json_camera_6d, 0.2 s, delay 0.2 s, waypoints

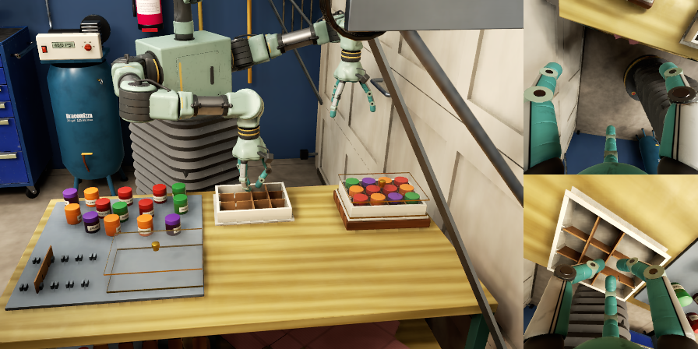R -30 27 1457, 3 89 46, -99 8 -9, 22, tips 0 -19 147, 16 9 147, -17 10 147. L 271 -217 1630, -1 89 45, -62 35 -70, 142, tips 0 82 147, 71 -41 147, -71 -41 147. Base. Camera 769, 0 -89 -45
{"right": {"position": [-0.030, 0.027, 1.457], "rotation": [0.112, 0.459, -0.881, -0.993, 0.078, -0.085], "gripper": 0.022, "thumb": [0.000, -0.019, 0.147], "index": [0.016, 0.009, 0.147], "middle": [-0.017, 0.010, 0.147]}, "left": {"position": [0.271, -0.217, 1.630], "rotation": [0.782, 0.284, -0.554, -0.623, 0.346, -0.702], "gripper": 0.142, "thumb": [0.000, 0.082, 0.147], "index": [0.071, -0.041, 0.147], "middle": [-0.071, -0.041, 0.147]}, "base": [0.000, 0.000, 0.000]}

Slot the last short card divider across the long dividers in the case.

{"right": {"position": [-0.168, 0.063, 1.378], "rotation": [0.113, 0.458, -0.882, -0.993, 0.071, -0.090], "gripper": 0.022, "thumb": [0.000, -0.019, 0.147], "index": [0.016, 0.010, 0.147], "middle": [-0.017, 0.010, 0.146]}, "left": {"position": [0.271, -0.217, 1.630], "rotation": [0.778, 0.287, -0.559, -0.628, 0.346, -0.697], "gripper": 0.142, "thumb": [0.000, 0.082, 0.147], "index": [0.071, -0.041, 0.147], "middle": [-0.071, -0.041, 0.147]}, "base": [0.000, 0.000, 0.000]}
